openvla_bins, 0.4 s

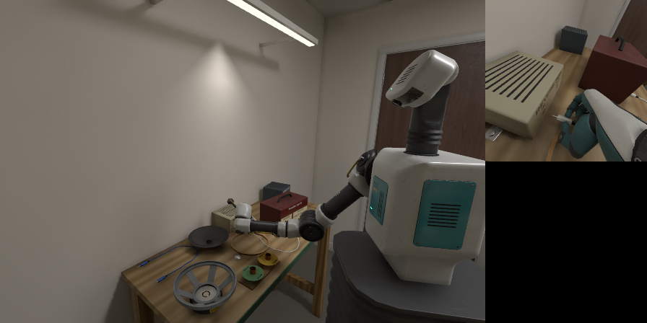R 1 371 1201, -31 83 46, 66 -16 73, 1, tips 18 35 106, 19 56 108, 7 45 63, -10 43 56, -22 42 51. Base. Camera 646, 0 -98 -22

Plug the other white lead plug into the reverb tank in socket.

128 128 129 130 128 128 0 128 128 128 128 128 128 128 128 128 128 128 128 128 128 128 128 128 128
